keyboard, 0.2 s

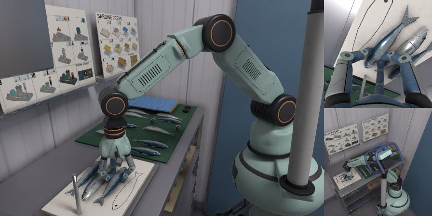R -129 441 532, -1 100 0, -98 -1 20, 21, tips 0 -24 147, 7 13 142, -9 14 142. Base. Camera 1381, 1 36 93, 100 -4 0

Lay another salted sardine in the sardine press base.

> f3 x15 thumb 0 -5 2 index 4 4 3 middle -4 4 2
